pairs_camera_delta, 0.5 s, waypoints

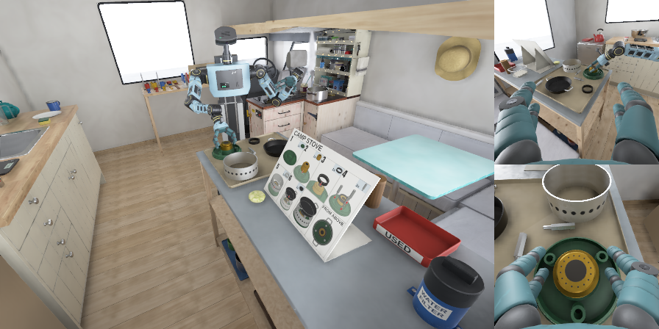R -119 -122 1341, 33 92 -22, -91 26 -31, 86, tips 19 -52 131, 19 51 131, -19 52 131, -19 -52 131. L 251 -511 1558, -49 65 -58, -84 -17 52, 112, tips 19 66 131, 19 -66 131, -19 -66 131, -19 66 131. Base. Camera 637, -6 -86 -51

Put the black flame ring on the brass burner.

R: position x=+47 y=-70 z=+6 rotation rx=-0.7 ry=-0.2 rz=+0.2 grip=+1 thumb thumb_x=+0 thumb_y=+1 thumb_z=+0 index index_x=+0 index_y=+0 index_z=+0 middle middle_x=+0 middle_y=-1 middle_z=+0 ring ring_x=+0 ring_y=+1 ring_z=+0 | L: position x=+0 y=+0 z=+0
